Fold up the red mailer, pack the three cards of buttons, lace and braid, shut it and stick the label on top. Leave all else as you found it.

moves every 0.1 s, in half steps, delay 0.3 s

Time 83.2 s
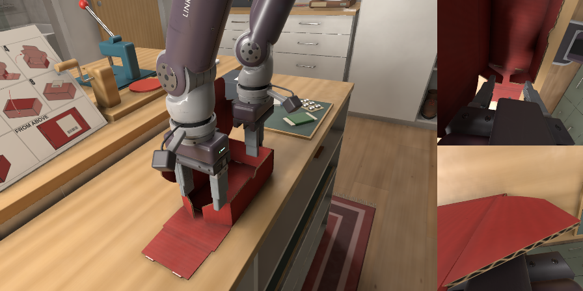C533 R513592384500600500554500584008e542478377 L486589345500600500583500445062e509476323

R494520503
R494526503
R494530503
hold
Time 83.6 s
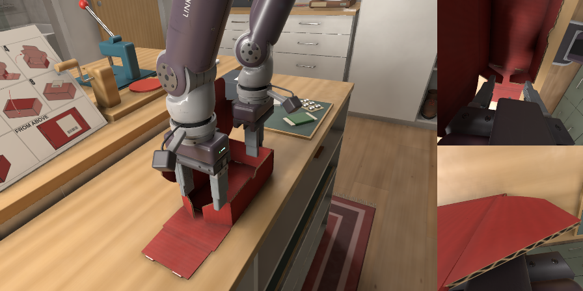C533 R513593384500600500554500584008e541478378 L486589345500600500583500445062e509476323

hold
hold
R495532503
R495534503
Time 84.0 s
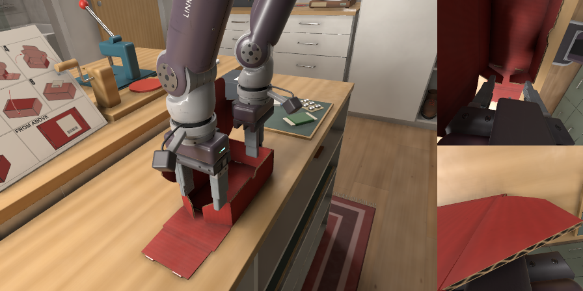C533 R513593385499600500554500584008e541479378 L486589345500600500583500445062e509476323

hold
R496532501
hold
hold
